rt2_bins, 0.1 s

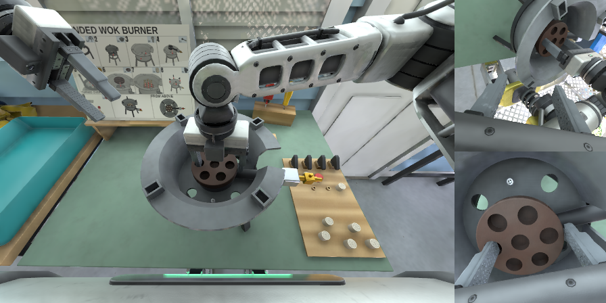R 313 18 193, 1 0 -100, -10 -99 0, 90. L 349 225 333, -33 -59 -74, 0 -78 63, 62. Base. Head 0 52. Camera 115 0 496, 62 0 -79, 0 -100 0

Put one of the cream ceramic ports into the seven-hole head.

0 128 128 140 128 128 128 46 128 128 128 128 128 128 111 128 128 128 128 128
